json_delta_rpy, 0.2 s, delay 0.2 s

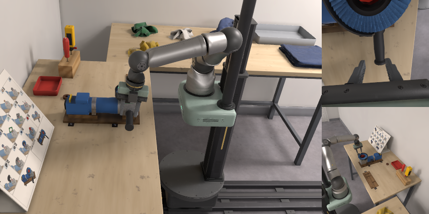R 407 408 113, 14 0 -99, -99 0 -14, 45. Camera 419 1464 847, -11 -83 -55, -99 7 8

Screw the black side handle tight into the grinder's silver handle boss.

{"arm": {"position": {"x": 0.0, "y": 0.1, "z": 7.1}}}
